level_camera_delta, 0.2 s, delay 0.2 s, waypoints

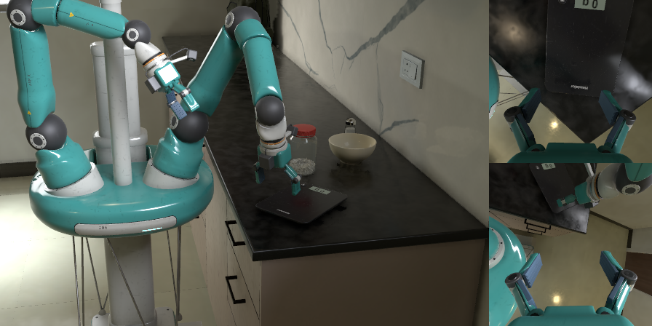R -136 493 1569, 55 81 -20, 36 -45 -82, 96. L 89 688 1565, 12 96 25, 82 5 -58, 96. Camera 770, 0 37 93, 100 0 0

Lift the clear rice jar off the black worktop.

R500500500 L484525453486505506500
